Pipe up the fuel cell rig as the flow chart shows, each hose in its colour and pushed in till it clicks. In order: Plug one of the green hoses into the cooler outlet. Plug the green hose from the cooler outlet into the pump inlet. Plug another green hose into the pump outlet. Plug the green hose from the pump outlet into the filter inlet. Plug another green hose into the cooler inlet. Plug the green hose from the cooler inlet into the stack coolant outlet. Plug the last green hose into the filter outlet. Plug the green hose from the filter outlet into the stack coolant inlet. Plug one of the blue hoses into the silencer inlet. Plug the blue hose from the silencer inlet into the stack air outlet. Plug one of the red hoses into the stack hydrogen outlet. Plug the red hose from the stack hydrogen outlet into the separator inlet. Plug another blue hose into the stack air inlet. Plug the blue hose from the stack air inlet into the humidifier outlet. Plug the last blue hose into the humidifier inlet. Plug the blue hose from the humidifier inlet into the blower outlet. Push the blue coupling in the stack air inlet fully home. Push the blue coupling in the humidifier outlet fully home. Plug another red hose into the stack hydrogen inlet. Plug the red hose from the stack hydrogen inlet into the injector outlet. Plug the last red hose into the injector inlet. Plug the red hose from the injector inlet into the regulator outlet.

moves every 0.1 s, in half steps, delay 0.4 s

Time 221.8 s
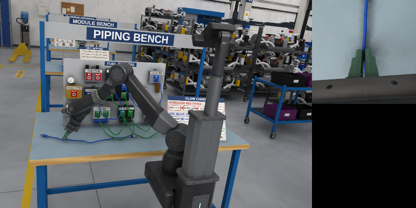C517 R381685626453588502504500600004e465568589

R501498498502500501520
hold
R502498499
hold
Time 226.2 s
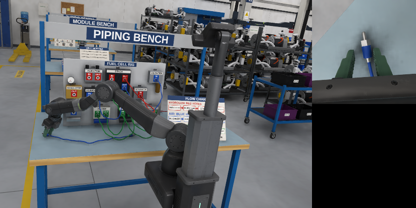C517 R352687634464592515538500593033e449594587

hold
hold
hold
hold
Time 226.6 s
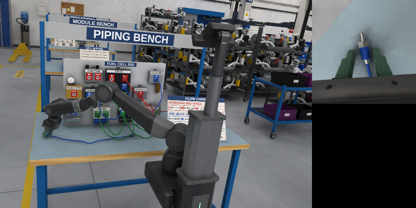C517 R352687634464592515538500593030e449594587

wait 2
R494468486501500504500
R482440468504500509500
R470428445506500516500
R460436428509498519500
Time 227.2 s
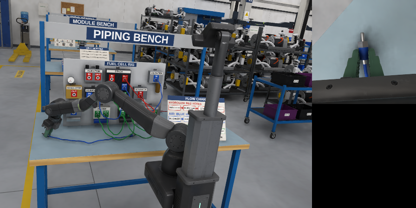C517 R352687634464592515538500593015e449594587

R451442419510498524500
R448446414509498526500
R448450414509498526500
R448448412509498526500
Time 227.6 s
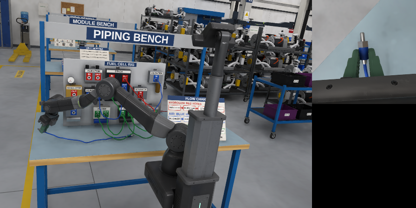C517 R346674624455587518537500593015e451586580

R448450412509498526500
R448450412509498526500
R446450414509498526500
R448450414509500526500
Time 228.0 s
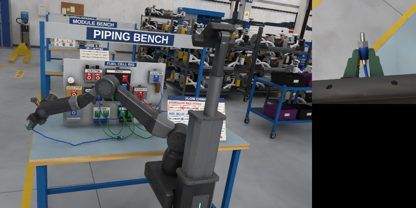C517 R334664606440576523536500593015e451582569

R452448415509500526500
R466448423508504523500
R515466477504512509500
R567488536496520493500
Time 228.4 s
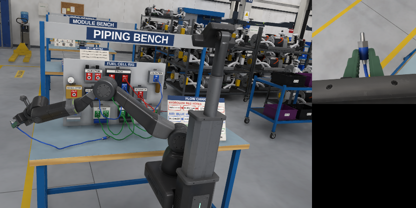C517 R323653587427563528536500593015e450583559

R592502570490522483500
R593510575489522480500
R591514574489522480500
R593512573487524480500
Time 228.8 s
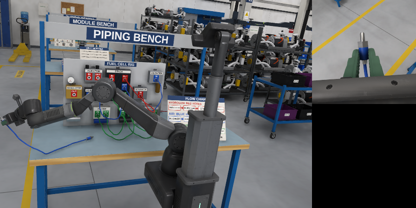C517 R324647582426557535543500590015e453579556

R595512573487524480500
R593512573485522479500
R591512574485522481500
R591510572485522481500
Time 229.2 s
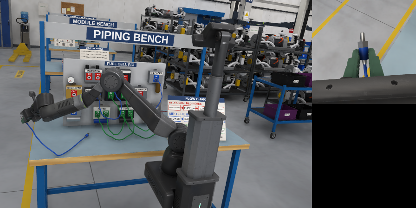C517 R343649597440569541557501582015e460568561

R591510572484522483500
R591510572484522483500
R592512570484522485500
R590508570482522484500
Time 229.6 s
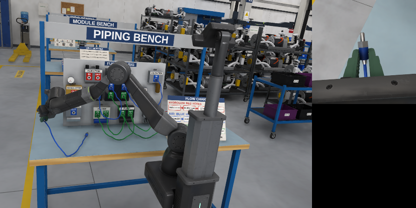C517 R362652612457580541569501572015e466562568

R588508569481522486500
R586510571483522487500
R581512573482522489500
R565514577484524491500
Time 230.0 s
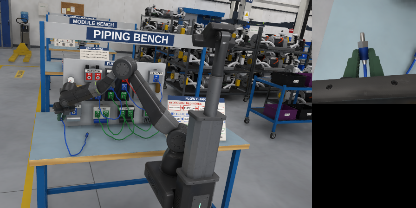C517 R381654628473589536580501560015e472557576

R515518579493524496500
R465522577502522499500
R445518567506516502500
R452510559506510502500
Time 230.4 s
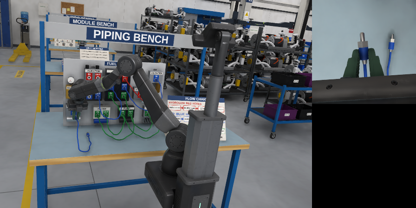C517 R397657644485595527589501546015e475557586

R467500549505504504500
R479500536503502503500
R491498518
hold
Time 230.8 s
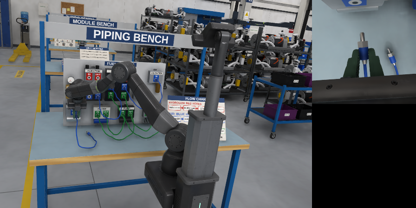C517 R388661658489595530594500534015e466569594

hold
hold
hold
hold
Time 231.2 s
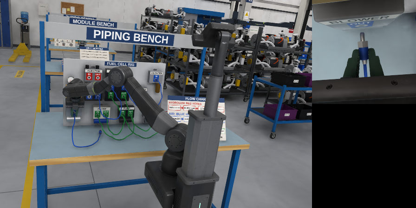C517 R385661664488594532594500533015e464574596

hold
R496468486
R490438470501498502500
R483422445505498506500
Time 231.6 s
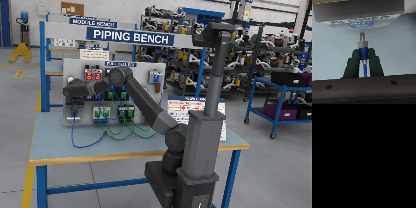C517 R385661663488594532594500533015e464574596

R478426425507498506500
R471428414506496508500
R471428414506496508500
R470428416505496510500
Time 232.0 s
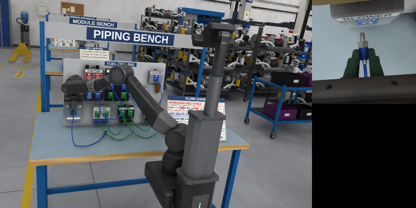C517 R383651658486593533594502534015e466569592

R470426416505496510500
R472426417505496510500
R472426417505496510500
R470426416505498510500
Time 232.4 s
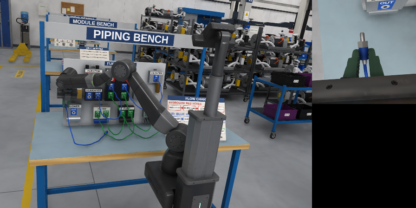C517 R376636640480591537593506537015e469561580

R470426416507498510500
R470426416509496513500
R471424419508494515500
R478412431510494517500
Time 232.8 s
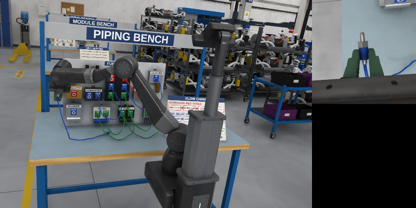C517 R369621622472587540591511540015e472556571

R485402450510496517500
R498390479510496517500
R510388503508496515500
R517386520507498512500
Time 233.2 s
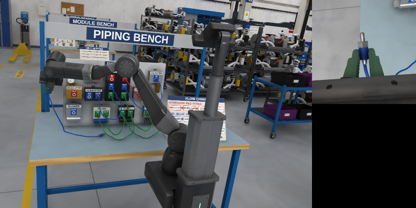C517 R363605605462581545588517544015e475553562

R521388527505498512500
R521390529505498510500
R521390529504500507500
R521388529504500507500
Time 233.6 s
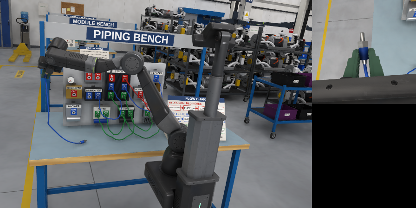C517 R364581604453574549585524547015e481548561

R524394532504500507500
R532410541
R537440550500500500500
R541502553498500493500
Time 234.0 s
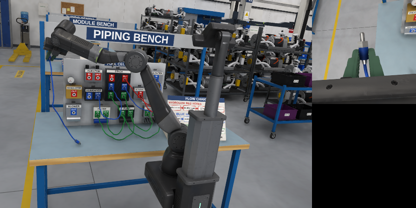C517 R367558610448569550583528548015e483547563

R542562556495502488500
R543590554494504486500
R541594553492504485500
R541594553492502485500
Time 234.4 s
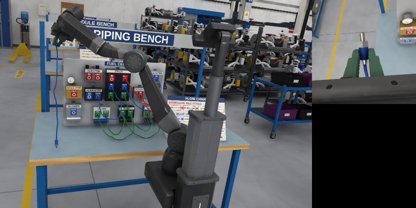C517 R374547620448569550583527549015e484546567

R540594555492502485500
R541594553492504485500
R539594553492504485500
R539594553490504485500
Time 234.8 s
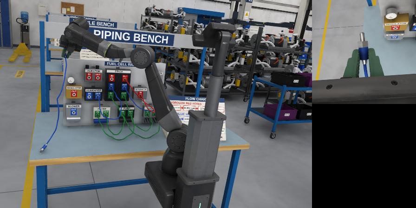C517 R382567632457576548587521546015e492542571

R539594553492504485500
R537596550491504487500
R540594549491504487500
R542594550491504487500
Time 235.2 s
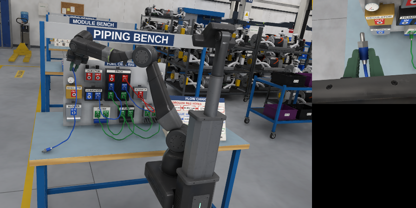C517 R390587643467584543590514542015e492542577

R542594550491504487500
R542592548491506487500
R542590548491506487500
R537580544493506490500
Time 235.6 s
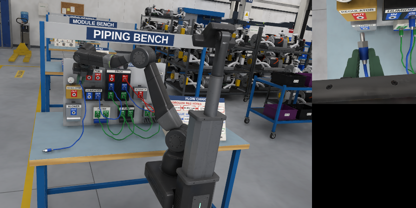C517 R398608655476589539592508539015e490545583

R530564542494504492500
R517542536497502495500
R506522531499502498500
R501508517
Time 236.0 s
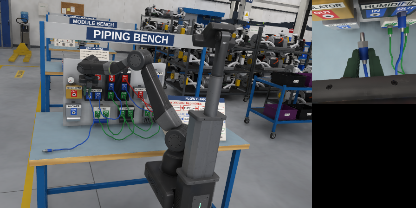C517 R406627665486593533594502535015e486550591

hold
hold
hold
hold
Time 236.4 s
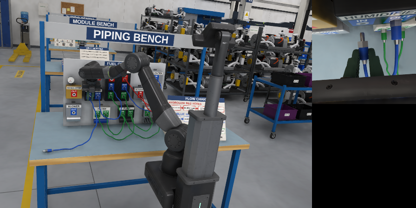C517 R408634672489594532594500534015e483554596

hold
hold
hold
hold
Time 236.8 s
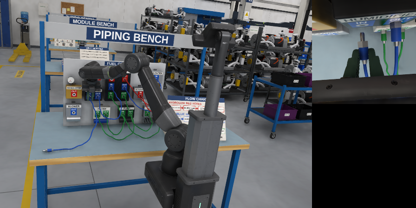C517 R408634672489594532594500534015e483554596

hold
hold
R503498505
R500498513498498499500
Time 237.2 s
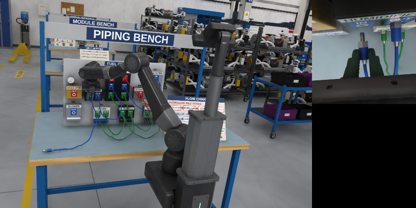C517 R408634672489594532594500534015e483554596

R500498515
R498498514
R499498512
R499498512
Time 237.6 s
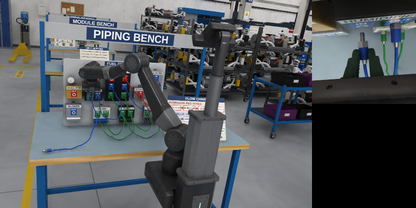C517 R408634673489594531594500534015e482555597

hold
hold
hold
R497500512502500501500
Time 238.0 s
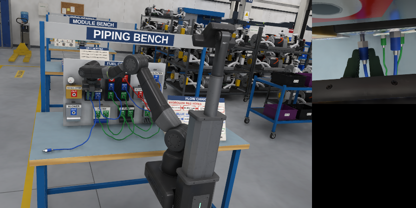C517 R407634675489594531594500534015e481557598

R494500519504500501500
R493500523
R492500527
R492500527
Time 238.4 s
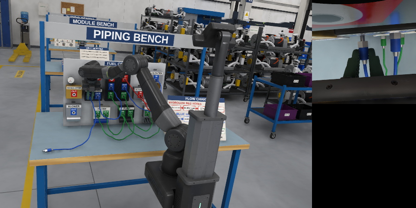C517 R407634676489594531594500534015e480558599

hold
hold
R500500506503498503500
R504498495499500502500
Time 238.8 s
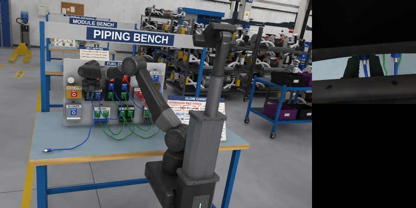C517 R406634678490595531594499534015e479560601

R504498493
hold
hold
R504498499500500500500
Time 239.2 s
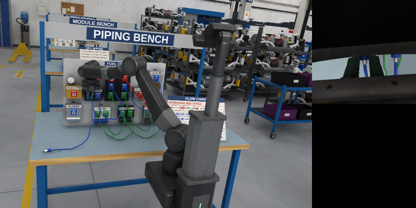C517 R406634678489595531594500534015e480559600

R503498503500500500515
hold
R501498502
hold
hold
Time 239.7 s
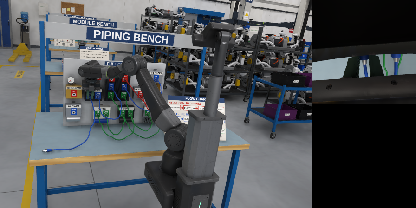C517 R406634678489595531594500534015e480559600

hold
hold
hold
R503472484500496500500
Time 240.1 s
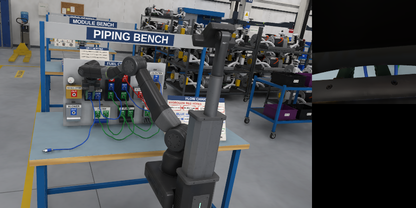C517 R406634678489595531594500534030e480559600

R497450466502492501504
R482452441502480501500
R465476425502470501500
R458498421502464501500
R463512420502462501500
R470522423502460501500
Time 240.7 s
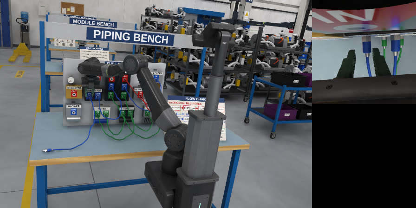C517 R404627672487594530591500541030e482555596

R478528425501460502500
R484536427501460502500
R486540427501460502500
R486540427501460502500
